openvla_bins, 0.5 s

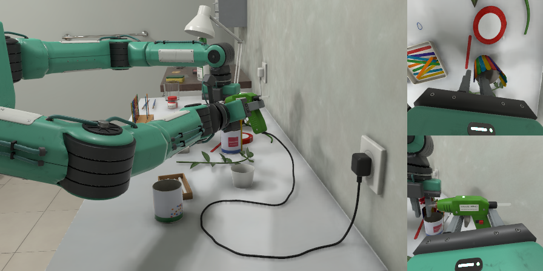R 126 -76 1068, 69 -22 69, 66 -19 -73, 55. L 58 -43 1257, 4 95 30, 91 9 -40, 20. Base. Camera 438, -4 -95 -30

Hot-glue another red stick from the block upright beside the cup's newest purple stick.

128 128 128 128 128 128 128 87 74 145 130 109 121 41 128 128 128
